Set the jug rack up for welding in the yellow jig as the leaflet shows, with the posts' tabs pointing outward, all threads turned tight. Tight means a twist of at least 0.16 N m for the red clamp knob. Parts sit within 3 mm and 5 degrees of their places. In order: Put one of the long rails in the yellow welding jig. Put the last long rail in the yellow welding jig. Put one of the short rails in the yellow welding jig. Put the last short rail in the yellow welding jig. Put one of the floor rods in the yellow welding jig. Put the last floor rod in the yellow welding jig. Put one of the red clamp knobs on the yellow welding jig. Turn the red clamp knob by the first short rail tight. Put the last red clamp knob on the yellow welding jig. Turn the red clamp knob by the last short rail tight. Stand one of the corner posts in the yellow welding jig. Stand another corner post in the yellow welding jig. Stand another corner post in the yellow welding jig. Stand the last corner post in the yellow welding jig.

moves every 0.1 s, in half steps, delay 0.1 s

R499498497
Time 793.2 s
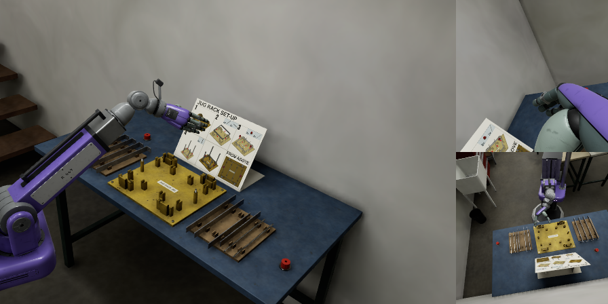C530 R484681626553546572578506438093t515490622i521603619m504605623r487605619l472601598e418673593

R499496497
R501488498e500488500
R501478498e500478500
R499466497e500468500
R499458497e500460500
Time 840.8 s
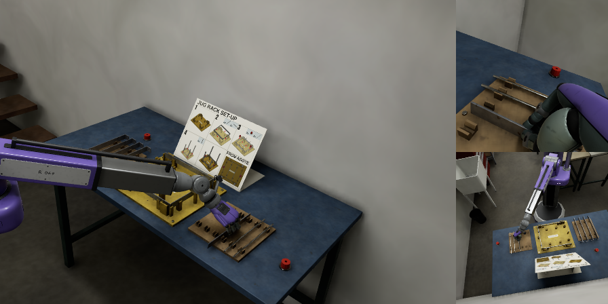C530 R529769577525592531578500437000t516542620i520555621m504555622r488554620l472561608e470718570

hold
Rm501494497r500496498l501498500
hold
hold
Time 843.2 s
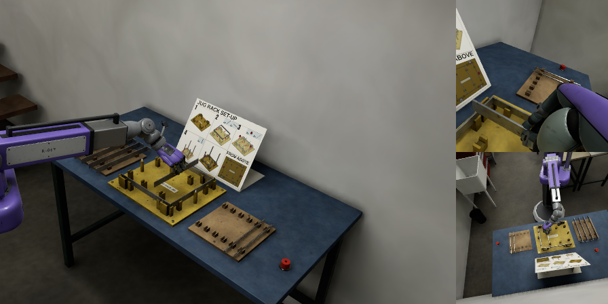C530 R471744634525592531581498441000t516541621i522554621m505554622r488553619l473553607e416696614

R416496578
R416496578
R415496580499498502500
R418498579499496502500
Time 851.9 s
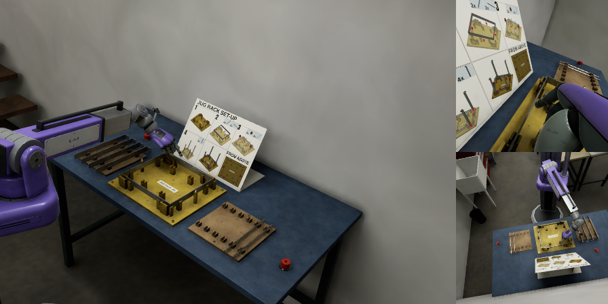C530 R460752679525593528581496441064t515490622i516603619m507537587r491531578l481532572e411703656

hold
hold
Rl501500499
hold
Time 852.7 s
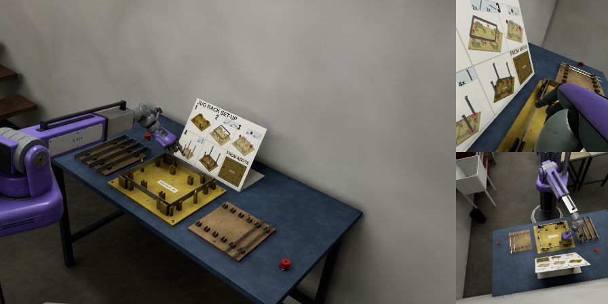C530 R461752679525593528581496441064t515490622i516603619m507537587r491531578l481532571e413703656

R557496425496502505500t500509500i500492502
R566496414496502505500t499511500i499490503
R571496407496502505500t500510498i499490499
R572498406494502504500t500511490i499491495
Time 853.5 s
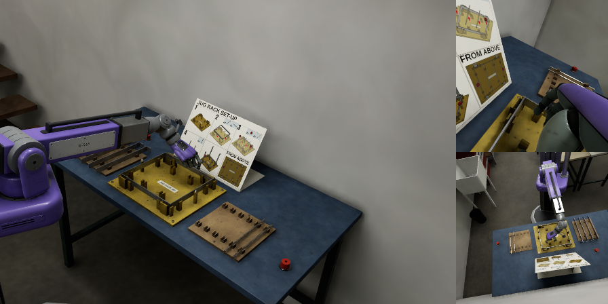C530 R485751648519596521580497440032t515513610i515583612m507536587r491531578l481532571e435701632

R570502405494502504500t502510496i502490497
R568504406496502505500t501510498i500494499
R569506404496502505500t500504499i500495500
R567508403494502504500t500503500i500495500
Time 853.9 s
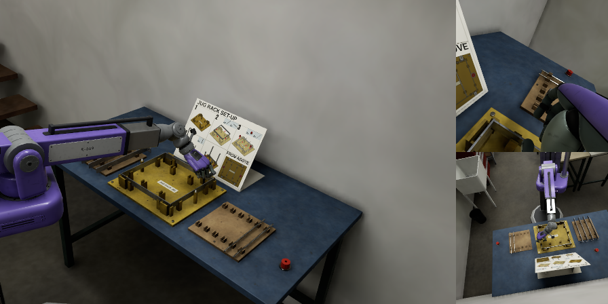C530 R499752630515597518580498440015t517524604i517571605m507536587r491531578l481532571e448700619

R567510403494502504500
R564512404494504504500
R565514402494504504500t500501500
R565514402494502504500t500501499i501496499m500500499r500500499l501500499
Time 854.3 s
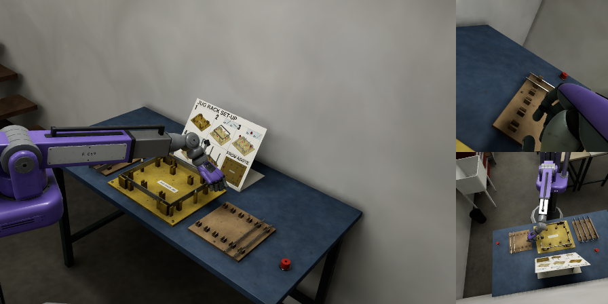C530 R513755611512598514579499439009t517527604i518567605m507536587r491531578l481532571e461702605

R563516401496502505500t500499500i500500499r501500500l501500500
R561516405496502505500t500500499r501500500
R562516403494502504500t500501500i499502500m499500500r500500501
R564516404494502504500r499500500
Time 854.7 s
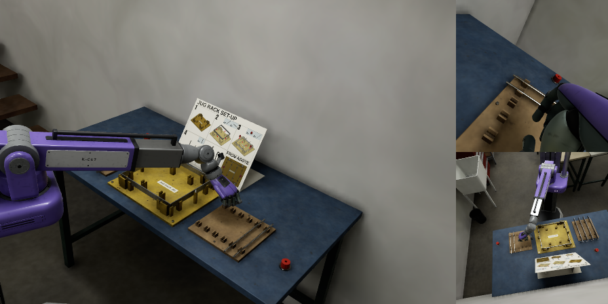C530 R525758592509599511578500438009t517527604i518566604m507536586r492531578l482532570e474704591

R560518409494502504500
R554520417496502505500
R540526437497502503500
R525526461497502501500
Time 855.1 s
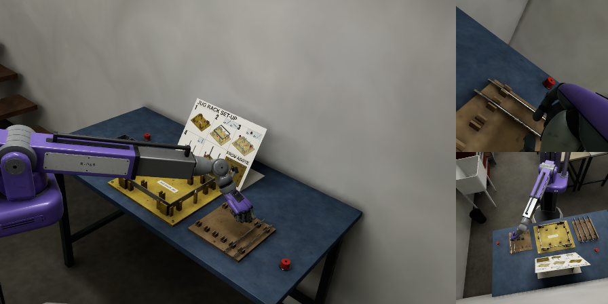C530 R537762574505600507578500437007t517529604i518566605m506536586r491531578l482532571e487707578

R509518484
hold
R498500499
hold
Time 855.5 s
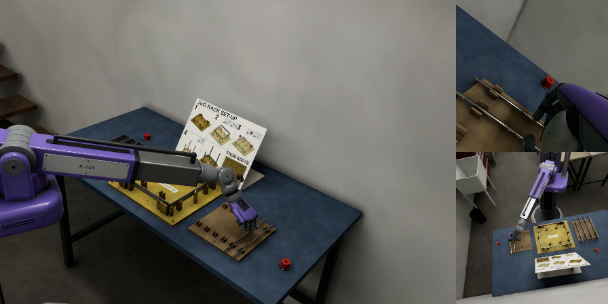C530 R541766569505600506577500436007t517529604i518566605m506536586r491531578l482532571e491711574

hold
hold
hold
R497498501
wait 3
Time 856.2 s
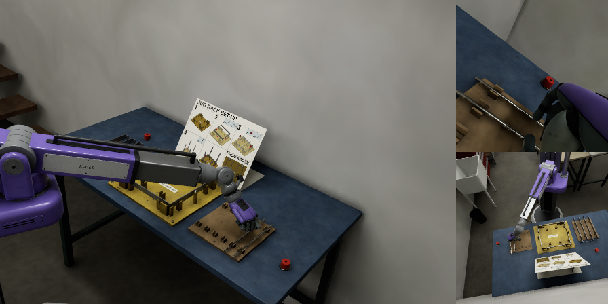C530 R541766569505600506577500436007t517529604i518566605m506536586r491531578l482532571e491711574

R499516497
R499536497499498502500t500501500i500499500
R499546497t500505500i500496500
R498540499
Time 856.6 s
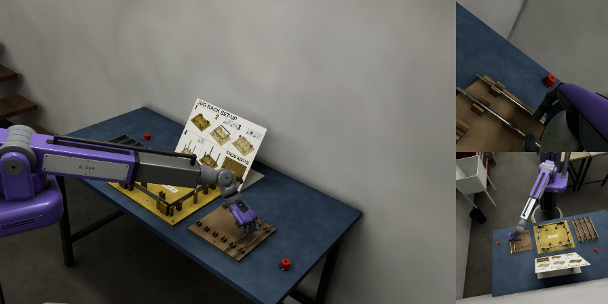C530 R541770569504600506577500436007t517529604i518566605m506536586r491531578l482532571e491714574

R498524499i500496500
Ri501495499
Rt500501500i501495499
Rt501502500i501495499
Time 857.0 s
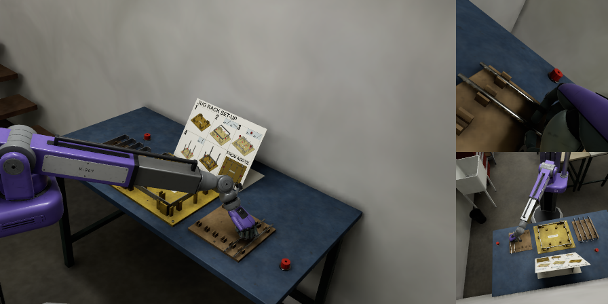C530 R541775569504600505578500437000t517534604i518562605m506536586r491531578l482532571e491718574

Rt500503500i500495499
Rt500503500i500495499
Rt500503500i501496499
Rt500503500
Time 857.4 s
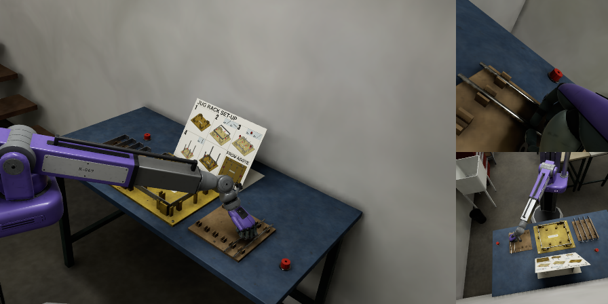C530 R541775569504600505578500437000t517536604i519556604m506536586r491531578l482532571e491718574

Rt500501499i500498499r500500499
Rt500502497i500497497m501499498r500499497l501500498
Rm501498496r500499496l501499497
Rt501504498i501496498r500499496l502499496
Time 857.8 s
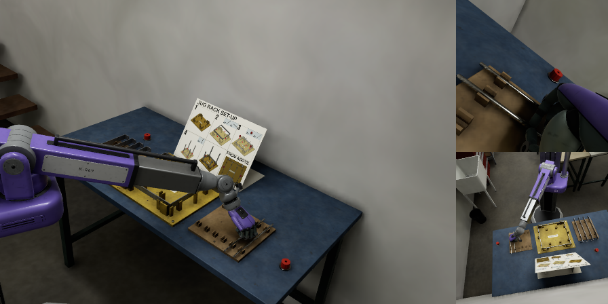C530 R541775569504600505578500437000t517538604i520554603m506536586r491531578l482532570e491718574

Rm500499496r500499496
Ri501496498m500499496r500499496l501500497
Rt501505498i501495497m500499496r500499496
Rt500506497i501494496m500499496r500499496l501500497
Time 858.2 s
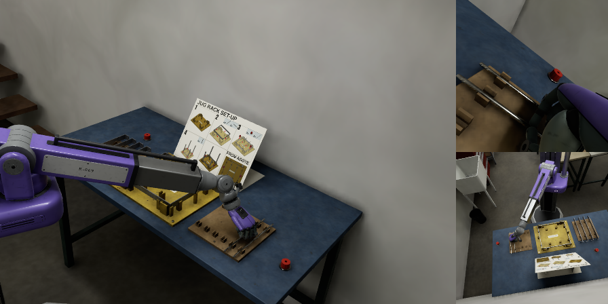C530 R541775569504600505578500437000t518539603i520553603m507534581r491530574l482531566e491718574

Rm500499496r500499496l501500497
R498498499t500507496i501493496m500499496r500499496l501500497
R498494499
R500492500t501508496i502492495m500500497r500500496l501500498
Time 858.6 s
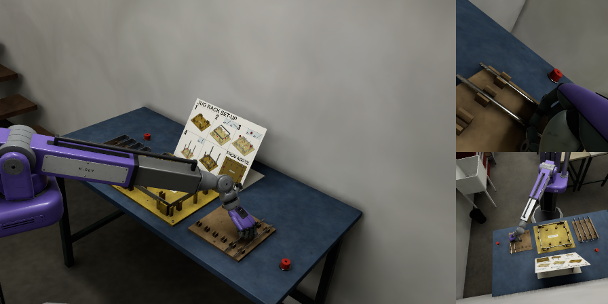C530 R540775569504600505578500437000t518539603i520553603m507533576r492529570l482531562e491718574

R501488498t501509495i502491494m500500497l501500498
R499484497
R498474499t501510494m500500497r500500496l501500498
R496456500
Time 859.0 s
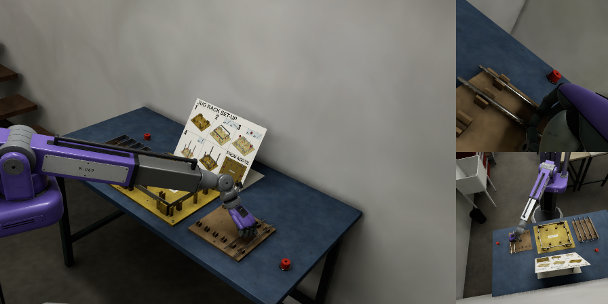C530 R541773568504600505578500437000t518539604i520553603m507533573r492529567l483531559e491717574

R486446511
R465448528
R442456548
R425464562
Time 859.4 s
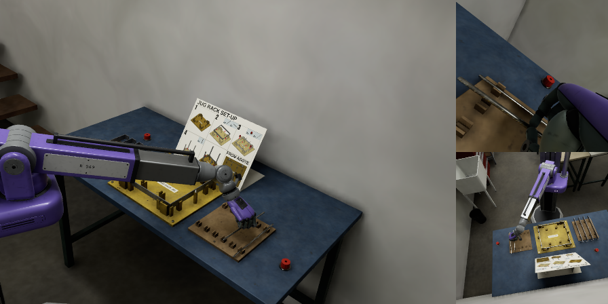C530 R538764571504600506578500437000t518539604i520553603m507533571r492529564l483531557e488709576

R417468570
R414470572
R415470573
R415470575
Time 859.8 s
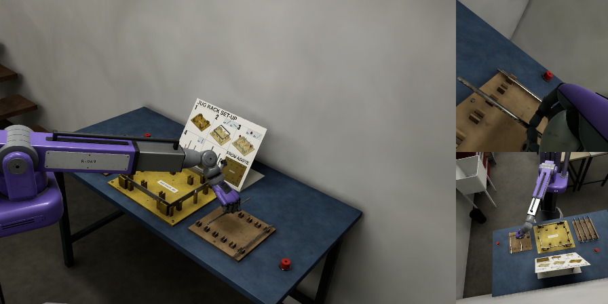C530 R522758584504600505577500437000t518539604i520553603m507533571r492529564l483531557e473703587

R415472573
R413474574502498501500
R413476574
R414480572
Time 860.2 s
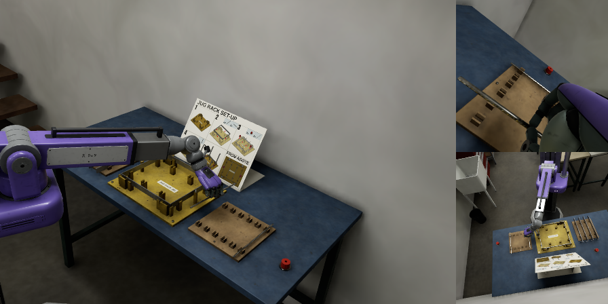C530 R505752599505600505578500437000t518539604i520553603m507533571r492529564l483531557e458699599

R413484574
R415492575
R414498577
R415504575
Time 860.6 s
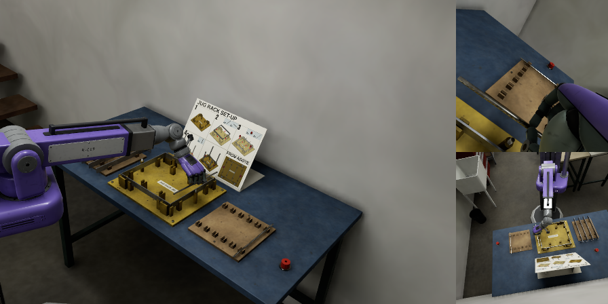C530 R488749614505600506578500437000t518539604i520553603m507533571r492529564l483531557e442696610

R412508576502498501500
R413510574
R412512576
R415516575
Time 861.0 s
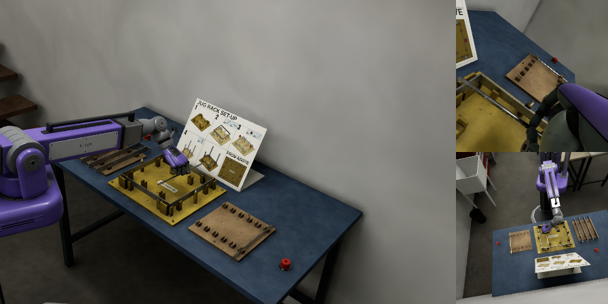C530 R471751629505600506578500438000t518539604i520553603m507533571r492529564l483531557e428697622

R417520574
R422522570
R433524559
R453528540
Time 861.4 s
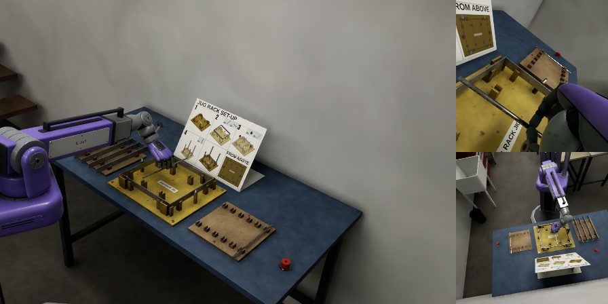C530 R455754644505600506578499438000t518539604i520553603m507533571r492529564l483531557e415700634

R473526521
R490514508
hold
hold
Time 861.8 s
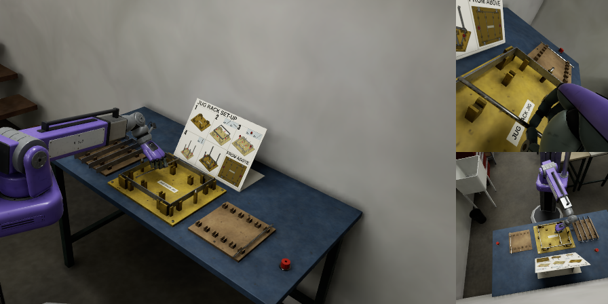C530 R448759650505600506578500438000t518539604i520553603m507533571r492529564l483531557e410704639

hold
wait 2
R502498496
hold
R502498496
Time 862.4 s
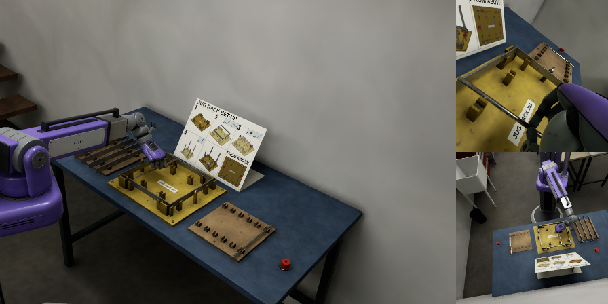C530 R448759650505600506578500438000t518539604i520553603m507533571r492529564l483531557e410704639

hold
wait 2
R499500497501500498500
R499504497503498495500
R499508497504498495500
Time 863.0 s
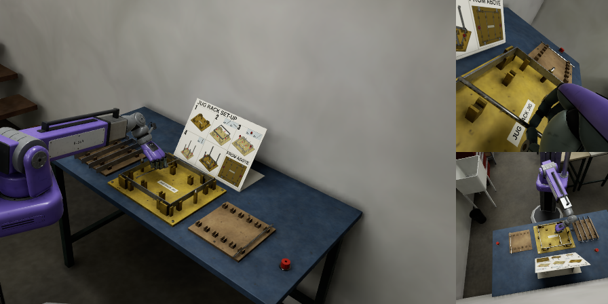C530 R448760650505600507579500438000t518539604i520553603m507533571r492529564l483531557e410704639

R499510497504498495500
R499510497503500497500
R499510497
R501510498
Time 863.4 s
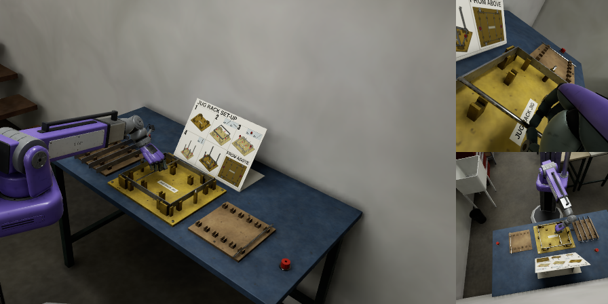C530 R448762650508599509579499439000t518539604i520553603m507533571r492529564l483531557e408707638

R501510498
R501510498
R499510497
R499510497
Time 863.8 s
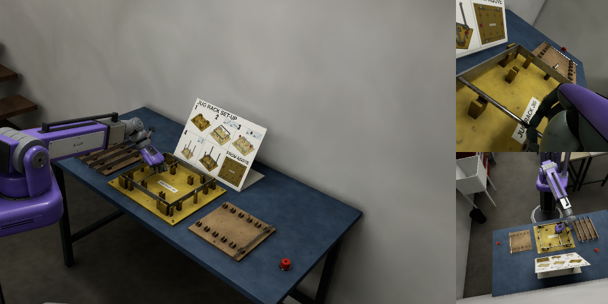C530 R448764650508599509579499439000t518539604i520553603m507533571r492529564l483531557e408709638

R499510497
R501510498
R501510498
R501510498
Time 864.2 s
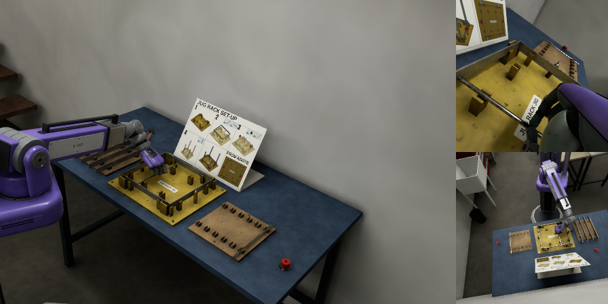C530 R448767650508599509579499439000t518539604i520553603m507533571r492529564l483531557e408711638

R501510498
R501508498
R499504497
hold
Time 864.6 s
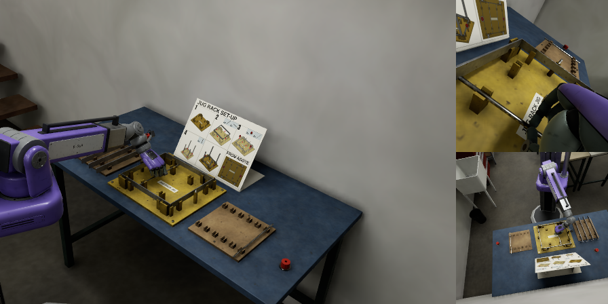C530 R448769650508599509579499439000t518539604i520553603m507533571r492529564l483531557e409712638

hold
Rt501508495i501493495m500500499
Rt501503498i501497498r500500499
R501498498t499500500i499500500m500500501r500501500l499500500
R501498498t499499500i497500500m500500501r499500500l499500500
